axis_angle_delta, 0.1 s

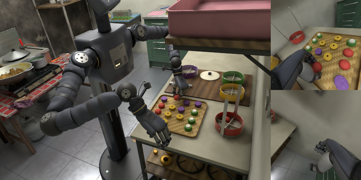R 539 -295 245, 0 0 -100, 100 0 0, 47, tips 15 16 124, 21 78 125, 4 79 125, -12 79 122, -28 81 109. L 357 205 56, -16 -23 -96, -90 44 4, 21, tips 15 -21 124, 15 -72 125, 7 -43 69, -10 -41 61, -21 -40 55. Base. Camera 858 -731 833, -56 62 -55, 79 60 -14

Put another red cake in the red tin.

right position: 0.0 0.0 0.0; gripper: 4.8; thumb: 0.0 0.0 0.0; index: 0.0 0.0 0.0; middle: 0.0 0.0 0.0; ring: 0.0 0.0 0.0; little: 0.0 0.0 0.0
left position: 3.7 0.4 2.3; rotation: 0.00 0.01 1.00 6.6; gripper: 0.6; thumb: 0.0 -0.4 -0.1; index: 0.1 0.4 -0.1; middle: 0.0 0.0 0.0; ring: 0.0 0.0 0.0; little: 0.0 0.0 0.0
base: 0.0 0.0 0.0
